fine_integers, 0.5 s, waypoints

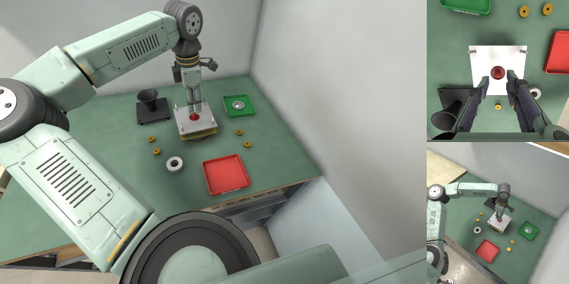R 696 -75 136, 0 0 -100, -100 -4 0, 34. Base. Head -15 52. Camera 229 -20 519, 60 -16 -79, -26 -96 0
69645,-7501,13557,-22647,21751,-10,3445,0,0,0,-2661,9054

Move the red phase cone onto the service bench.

69718,-7403,10081,-22697,21735,62,3445,-43,11,1,-2659,9049
